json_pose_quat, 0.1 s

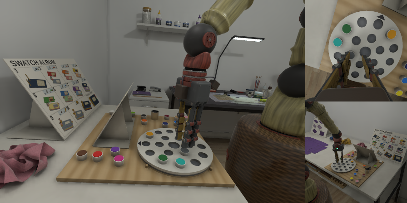R 381 288 75, 0 1 -100, 75 -66 0, 34. Base. Camera 334 701 299, 35 -89 -28, -92 -38 8
{"arm": {"position": [0.381, 0.288, 0.075], "rotation": [0.002, -0.911, -0.413, -0.003], "gripper": 0.034}, "base": [0.000, 0.000, 0.000]}

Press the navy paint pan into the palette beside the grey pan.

{"arm": {"position": [0.408, 0.248, 0.080], "rotation": [0.001, -0.911, -0.413, -0.002], "gripper": 0.037}}
